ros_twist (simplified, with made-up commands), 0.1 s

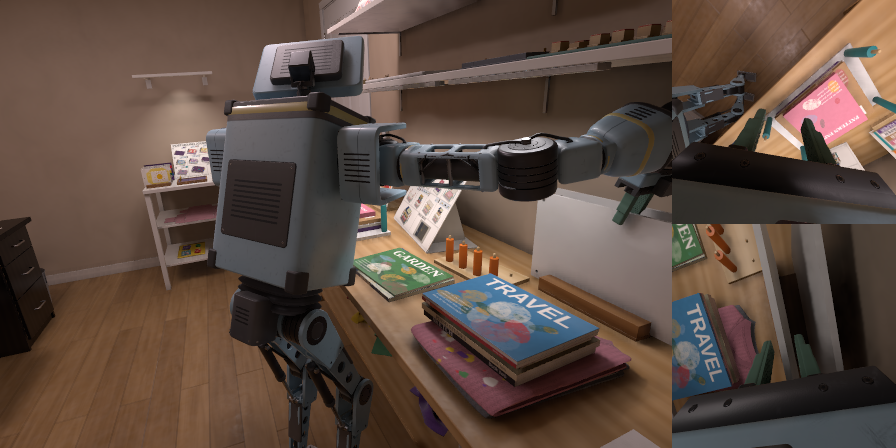R 249 -740 248, 18 27 -95, 83 -56 0, 30. L 361 299 292, 0 -2 -100, 100 -2 0, 50. Base. Camera -751 -722 535, 75 58 -31, 59 -80 -7

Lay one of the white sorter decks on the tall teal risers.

right_twist: {linear: {x: 0.015, y: 0.019, z: -0.070}, angular: {x: 0.00, y: 0.00, z: 0.00}}
right_gripper: {position: 0.030}
left_twist: {linear: {x: 0.000, y: 0.000, z: 0.000}, angular: {x: 0.00, y: 0.00, z: 0.00}}
left_gripper: {position: 0.050}
cmd_vel: {linear: {x: 0.000, y: 0.000}, angular: {z: 0.00}}
